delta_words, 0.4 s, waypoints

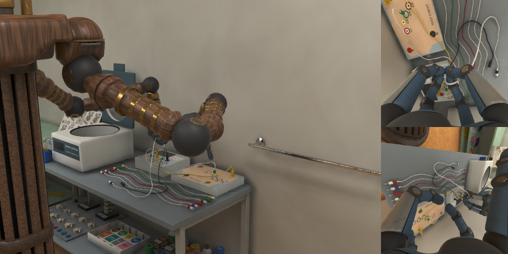R -53 483 1645, -52 71 49, 12 -50 86, 12, tips 0 -16 163, 145 0 159, 0 16 163, -147 0 157. L -146 554 1955, 17 98 -3, -26 2 -96, 5, tips 0 13 178, 12 0 178, 0 -11 179, -12 -1 178. Base. Camera 755, 0 24 97, 100 1 0

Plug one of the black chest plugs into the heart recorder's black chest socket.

R near 1 tipaway 0 close 1t500501500i502500498m500500500r500500500 L left 22 down 28 away 89 ccw 16 tipleft 9 close 5t500463470i452500454m500551451r550501453 B500500500
